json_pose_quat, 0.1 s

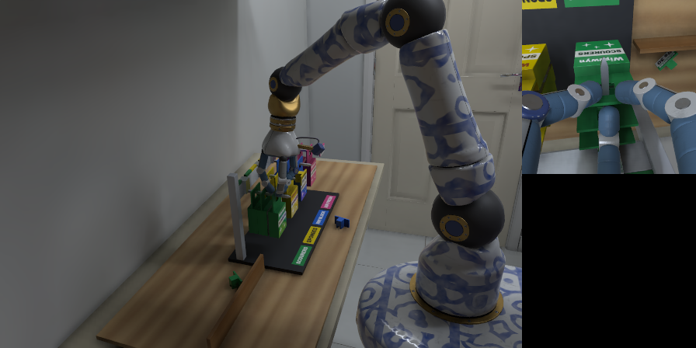R 461 -144 209, 9 13 -99, 51 85 15, 14, tips 0 -15 146, 13 7 146, -13 8 147. Base. Camera 124 694 673, 37 -83 -42, -92 -38 -7
{"arm": {"position": [0.461, -0.144, 0.209], "rotation": [0.025, 0.265, 0.961, 0.074], "gripper": 0.014, "thumb": [0.000, -0.015, 0.146], "index": [0.013, 0.007, 0.146], "middle": [-0.013, 0.008, 0.147]}, "base": [0.000, 0.000, 0.000]}

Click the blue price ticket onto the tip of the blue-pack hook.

{"arm": {"position": [0.461, -0.144, 0.213]}}
